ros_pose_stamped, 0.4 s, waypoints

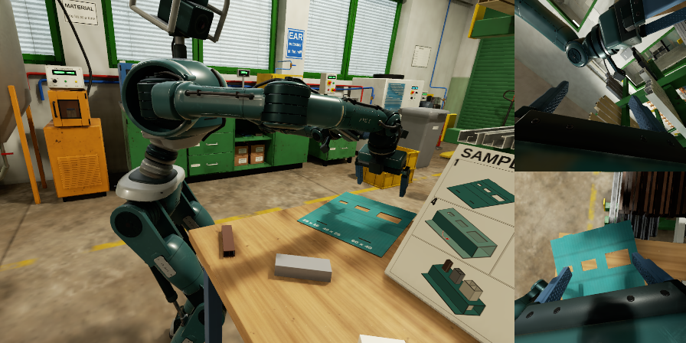R 638 -120 94, 26 33 -91, 77 -64 -1, 110. L 597 -50 261, 46 -83 30, 83 29 -48, 110. Base. Camera 307 -878 371, -3 95 -32, 100 5 4
right_pose: {position: {x: 0.6384, y: -0.1195, z: 0.0939}, orientation: {x: -0.886, y: -0.411, z: -0.190, w: 0.096}}
right_gripper: {position: 0.1100}
left_pose: {position: {x: 0.5966, y: -0.0498, z: 0.2606}, orientation: {x: 0.157, y: 0.569, z: -0.575, w: 0.566}}
left_gripper: {position: 0.1100}
base: {forward: 0.0000, left: 0.0000, turn_left: 0.000}

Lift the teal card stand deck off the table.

right_pose: {position: {x: 0.6385, y: -0.1195, z: 0.0941}, orientation: {x: -0.886, y: -0.411, z: -0.190, w: 0.096}}
left_pose: {position: {x: 0.6240, y: -0.0213, z: 0.1943}, orientation: {x: -0.035, y: 0.653, z: -0.620, w: 0.434}}
base: {forward: -0.0002, left: -0.0001, turn_left: 0.000}
